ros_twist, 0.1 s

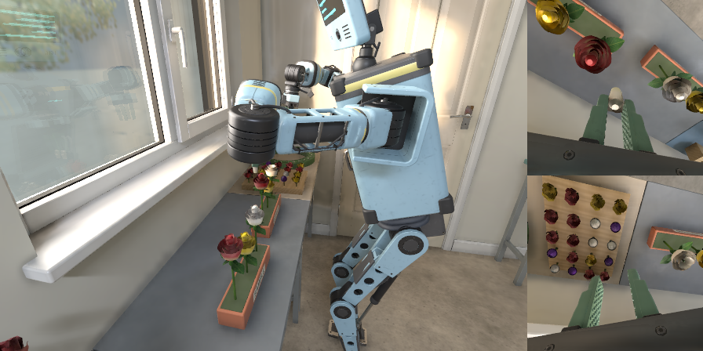R 364 -248 347, 15 8 -99, -43 90 1, 32. L 385 182 301, 16 7 -98, -39 92 0, 18. Base. Camera 135 946 590, 26 -89 -39, -96 -27 -3

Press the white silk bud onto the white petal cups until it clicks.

right_twist: {linear: {x: 0.005, y: -0.022, z: -0.002}, angular: {x: 0.00, y: 0.00, z: 0.00}}
right_gripper: {position: 0.032}
left_twist: {linear: {x: -0.005, y: -0.247, z: -0.018}, angular: {x: 0.00, y: 0.00, z: 0.00}}
left_gripper: {position: 0.008}
cmd_vel: {linear: {x: 0.000, y: 0.000}, angular: {z: 0.00}}
